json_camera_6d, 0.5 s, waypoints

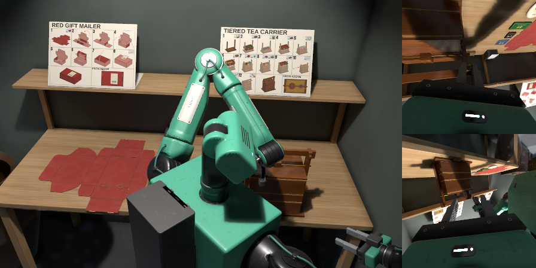R 465 332 1110, -61 -18 77, -77 36 -53, 55. L 191 100 1323, -15 17 97, -96 -24 -11, 12. Base. Camera 1868, 1 -84 -55
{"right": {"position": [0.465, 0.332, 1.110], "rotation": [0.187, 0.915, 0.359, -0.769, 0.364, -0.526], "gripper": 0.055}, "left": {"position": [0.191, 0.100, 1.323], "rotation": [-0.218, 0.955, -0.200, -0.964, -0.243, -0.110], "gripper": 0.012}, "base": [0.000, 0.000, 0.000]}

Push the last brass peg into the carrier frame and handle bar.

{"right": {"position": [0.465, 0.332, 1.110], "rotation": [0.186, 0.918, 0.351, -0.768, 0.358, -0.531], "gripper": 0.055}, "left": {"position": [0.192, 0.096, 1.328], "rotation": [-0.222, 0.955, -0.198, -0.964, -0.245, -0.103], "gripper": 0.008}, "base": [0.000, 0.000, 0.000]}
